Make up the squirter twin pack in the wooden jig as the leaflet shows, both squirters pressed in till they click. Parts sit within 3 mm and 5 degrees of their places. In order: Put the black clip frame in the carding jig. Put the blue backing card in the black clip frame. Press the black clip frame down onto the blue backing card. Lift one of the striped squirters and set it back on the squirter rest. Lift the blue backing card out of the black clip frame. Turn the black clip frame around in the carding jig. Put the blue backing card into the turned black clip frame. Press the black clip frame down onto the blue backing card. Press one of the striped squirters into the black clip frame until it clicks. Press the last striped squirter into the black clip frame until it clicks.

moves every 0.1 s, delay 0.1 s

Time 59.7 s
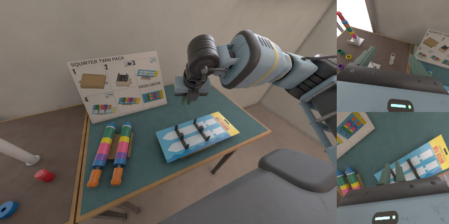C545 R522577341495594534600504505014e601538318 L381517271453553570586509551093e368545199 E478545

R543514504500503500500 L536506522487501493500
R546515503501503500500 L541509523487501493500e510458523
R549518501501503499500 L544511523487500492500e514461528
R551519499502503498500 L548513524487501492500e518467535
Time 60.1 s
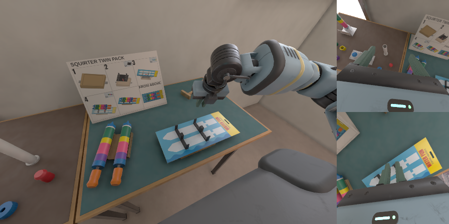C545 R540583343496594535600504501014e617541309 L396519280460570559587510548093e371529211 E478545

R552521498503503498500 L550516523487501493500e520471535
R551522496503503498500 L550516522487501493500e522470531
R546524495503502498500 L550517519488501493500e525470528
R539525496503502498500 L550518518489501494500e526474527
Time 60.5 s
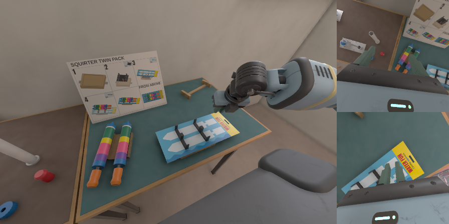C545 R561592343500592538600502496014e633544293 L417526290468584544589509545093e379515226 E478545

R526522497 L549520517490501494500e528478528
R511517499 L549521516490501495500e529487532
R502511500 L549522515491501495500e530496535
L549524514491501495500e531502536
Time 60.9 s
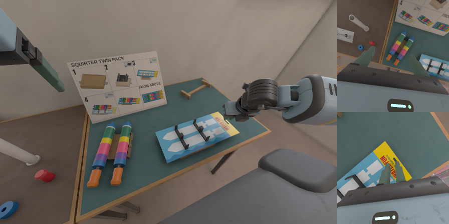C545 R573601341502591541600500495014e639545283 L439534298476592531590509543093e391506238 E478545

R500501500 L549524512491501495500
L549525510492501496500
L548527509492500497500
L547528508493500497500
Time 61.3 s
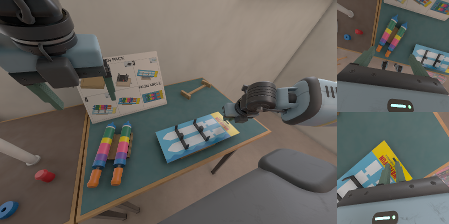C545 R573603341502591541600500495014e640545283 L460545303482597518591509541093e405508253 E478545

L546530507493501496500
L545532506494501497500
L544534505494500497500
L543536504495500497500
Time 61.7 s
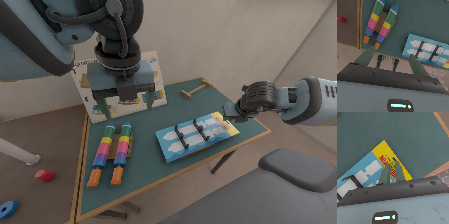C545 R573602341502591541600500495014e640545283 L480558306486599508591510540093e420514265 E478545

L540538503495501498500
L538540502495501498500
L534544500496500498500
L529547499497500499500
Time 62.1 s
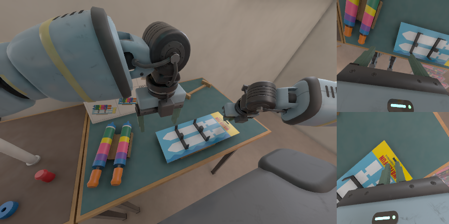C545 R573602341502591541600500495014e640545283 L498574307489599500592510538093e434523272 E478545

L522546499498500499500
L515544499
L507534500
L502522500
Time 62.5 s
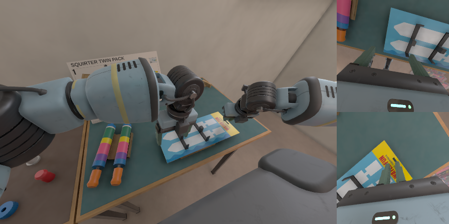C545 R573602341502591541600500495014e639545283 L508594307491599496592510538093e443534276 E478545

L500511500
hold
hold
L500500500
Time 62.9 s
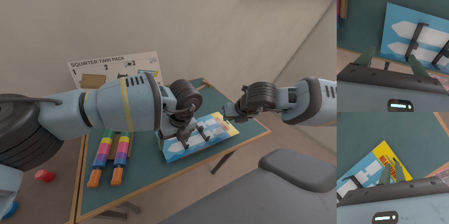C545 R573602341502591541600500495014e640545283 L508600307491600497592510538093e443538276 E478545

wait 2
R499505501
R498510502
R499512501
R500511500
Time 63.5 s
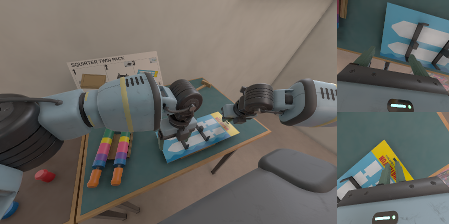C545 R573605342502591541600500495014e639545284 L508600307491600497592510538093e443538276 E478545

R500510500
R499509500
R500508500
R500507500
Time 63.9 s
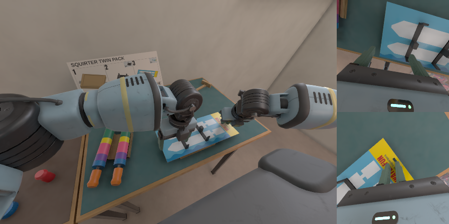C545 R572609342502591541600500495014e639546284 L508600307491600497592510538093e443538276 E478545

R500504500
R500502500
hold
hold
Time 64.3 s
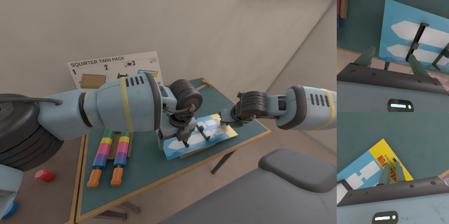C545 R573611342502591541600500495014e639547285 L508600307491600497592510538093e443538276 E478545

hold
L500504501499501501500
L500508502
L501511501
L501511501
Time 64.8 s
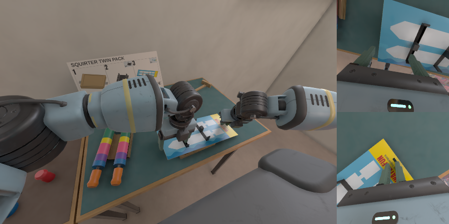C545 R573611342502591541600500495014e639547285 L508602307490599496592511537093e444539276 E478545

L500509500
L500507500
L500504500
hold
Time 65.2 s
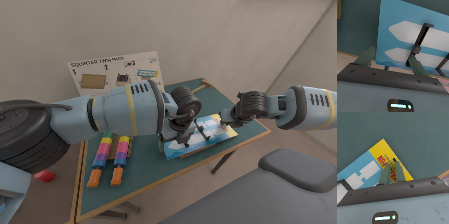C545 R573611342502591541600500495014e639547285 L508606307490599496592511537093e444541276 E478545

hold
L500500500500500501497
hold
L500500500500500500500
L500500500500500500497
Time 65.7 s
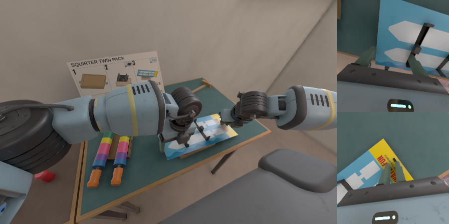C545 R573611342502591541600500495014e639547285 L508606307489599496592512537090e445541276 E478545

hold
L500500500500500500497
hold
hold
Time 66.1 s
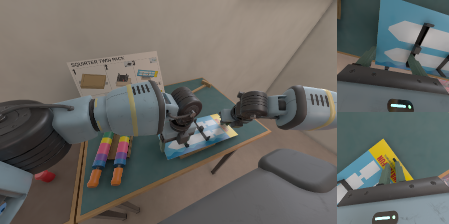C545 R573611342502591541600500495014e639547285 L508606307489599496592512537087e445541276 E478545

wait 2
R500494500
R500485500 L500500500500500499500
R500471500 L500499500501500497500
R499461500 L500499500502500495500
